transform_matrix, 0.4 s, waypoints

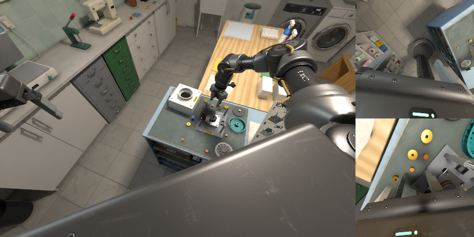R 549 -446 70, -1 1 -100, -99 -14 1, 56. L 411 280 453, 0 0 -100, 0 -100 0, 110. Base. Head -20 58. Camera 116 -24 743, 50 -18 -85, -34 -94 0
right matrix: 0.135 -0.991 -0.010 0.549 -0.991 -0.135 0.006 -0.446 -0.007 0.009 -1.000 0.070; gripper: 0.056
left matrix: 1.000 0.000 0.000 0.411 0.000 -1.000 0.000 0.280 0.000 0.000 -1.000 0.453; gripper: 0.110
base: 0.000 0.000 0.000
head: -0.347 1.012

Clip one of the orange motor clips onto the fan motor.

right matrix: 0.170 -0.985 0.000 0.556 -0.985 -0.170 0.004 -0.451 -0.004 0.000 -1.000 0.048
left matrix: 1.000 -0.001 0.000 0.411 -0.001 -1.000 0.000 0.280 0.000 0.000 -1.000 0.453
base: 0.000 0.000 -0.001
head: -0.345 1.012
